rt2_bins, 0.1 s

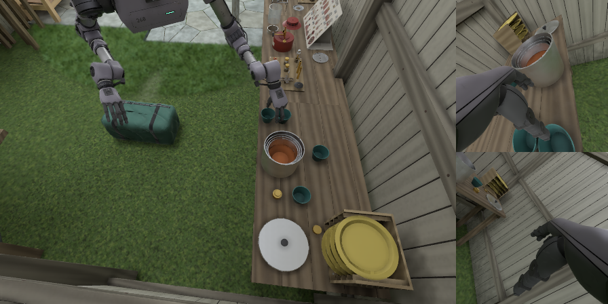R 285 -303 1094, 52 -19 -83, 84 26 47, 96, tips 15 -12 123, 26 105 124, 5 106 125, -16 106 122, -40 102 103. L 454 407 967, -1 0 -100, -100 -1 1, 95, tips 15 9 124, 25 -100 126, 5 -102 125, -11 -40 66, -27 -37 60. Base. Camera 1066 -109 1867, -47 19 -86, 41 91 -2

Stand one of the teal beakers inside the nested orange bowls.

0 128 128 128 128 128 128 0 128 128 128 128 128 128 128 128 128 128 128 128 128 128 128 115 132 120 128 128 128 0 128 128 128 128 127 127 128 128 128 128 128 128 128 128 128 128 128 128
